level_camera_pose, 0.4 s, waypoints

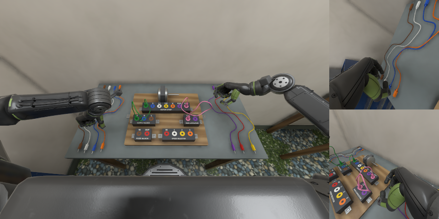R 259 432 341, -54 81 -25, -42 0 91, 12, tips 17 28 107, 17 66 108, 7 43 74, -10 40 66, -21 39 59. L -321 484 230, -9 95 -30, 91 -5 -41, 12, tips 18 -28 106, 18 -66 108, 6 -43 74, -10 -40 66, -21 -39 60. Base. Head 0 56. Camera 584, 0 83 56, 100 0 0
R565608335446581475458500591012t500500500i500500500m500500500r500500500l500500500 L420621307491595470591495459012t500500500i500500500m500500500r500500500l500500500 B500500500 E500500

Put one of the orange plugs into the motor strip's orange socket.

R565608335446581475458500591011i500499500m500500499 L421638291494580440598494482012 E500499
